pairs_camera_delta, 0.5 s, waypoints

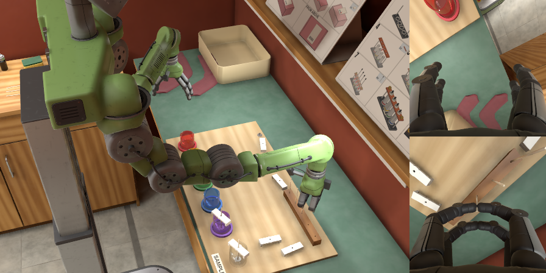R 348 228 1588, 1 76 65, 46 -58 67, 0, tips 19 -8 130, 18 6 130, -18 6 129, -18 -6 130. L -132 -181 1966, 2 76 65, -97 -13 18, 126, tips 18 74 147, 18 -74 146, -18 -74 147, -18 74 147. Base. Camera 1301, -2 -76 -65

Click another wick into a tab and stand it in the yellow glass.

R: position x=-12 y=-42 z=-21 thumb thumb_x=+0 thumb_y=+8 thumb_z=-5 index index_x=+0 index_y=-14 index_z=-8 middle middle_x=+0 middle_y=-13 middle_z=-8 ring ring_x=+0 ring_y=+13 ring_z=-8 | L: position x=+0 y=+0 z=+0 rotation rx=+0.1 ry=+0.0 rz=+0.0 thumb thumb_x=+0 thumb_y=+0 thumb_z=+0 index index_x=+0 index_y=+0 index_z=+0 middle middle_x=+0 middle_y=+0 middle_z=+0 ring ring_x=+0 ring_y=+0 ring_z=+0 | base forward=+0 left=+0 turn_left=+0.0
